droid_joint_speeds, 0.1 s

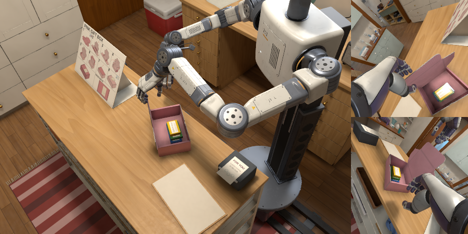R joints -2 53 -5 106 91 -56 -50, 468 -289 976, 14 21 -97, 54 80 26, 34, tips 15 23 124, 21 71 125, 4 72 125, -12 72 122, -27 74 109. L joints 80 7 -71 83 51 -88 56, 596 -77 1156, -9 1 -100, -97 24 9, 37, tips 15 -22 124, 21 -73 126, 4 -74 125, -12 -75 122, -28 -77 109. Torso joints 830. Base. Camera 732 832 2092, -15 -62 -77, -95 32 -7

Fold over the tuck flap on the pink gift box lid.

[-0.01, 0.00, 0.00, 0.01, -0.01, 0.00, 0.01, 0.65, 0.000, 0.000, 0.000, 0.000, 0.000, 0.000, 0.000, 0.000, 0.000, 0.000, 0.000, 0.000, 0.000, 0.000, 0.000, 0.01, -0.03, 0.02, -0.12, 0.00, 0.05, -0.08, 0.58, 0.000, 0.000, 0.000, 0.000, 0.000, 0.000, 0.000, 0.000, 0.000, 0.000, 0.000, 0.000, 0.000, 0.000, 0.000, 0.000, 0.000, 0.000, 0.00]
